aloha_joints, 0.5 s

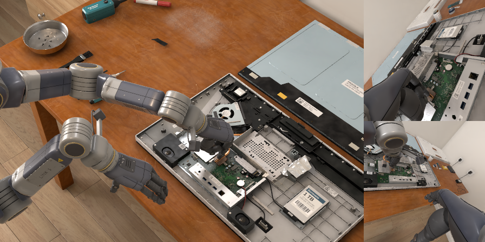R joints -71 56 39 97 -53 -99 6, 464 54 167, 0 0 -100, 100 0 0, 96, tips 15 -12 123, 21 106 124, 4 106 125, -13 107 122, -28 104 102. L joints 37 63 -68 71 32 -73 43, 651 260 47, 0 1 -100, -96 -27 0, 0, tips 21 -44 80, 17 -48 125, 6 -43 74, -10 -40 66, -22 -39 60. Torso joints 474. Camera 660 -754 1363, -7 65 -76, 100 7 -3
[0.649, 1.107, -1.187, 1.245, 0.565, -1.266, 0.752, 0.00, 0.021, -0.044, 0.080, 0.017, -0.048, 0.125, 0.006, -0.043, 0.074, -0.010, -0.040, 0.066, -0.022, -0.039, 0.060, -1.237, 0.975, 0.675, 1.695, -0.923, -1.722, 0.110, 1.00, 0.015, -0.012, 0.123, 0.021, 0.106, 0.124, 0.004, 0.106, 0.125, -0.013, 0.107, 0.122, -0.028, 0.104, 0.102, 0.474]

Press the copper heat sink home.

[0.677, 1.241, -1.110, 1.392, 0.669, -1.477, 0.760, 0.00, 0.021, -0.044, 0.080, 0.016, -0.049, 0.125, 0.006, -0.043, 0.075, -0.010, -0.040, 0.066, -0.022, -0.039, 0.060, -1.239, 0.973, 0.675, 1.698, -0.923, -1.722, 0.111, 1.00, 0.015, -0.012, 0.123, 0.021, 0.106, 0.124, 0.004, 0.106, 0.125, -0.013, 0.107, 0.122, -0.028, 0.104, 0.102, 0.475]
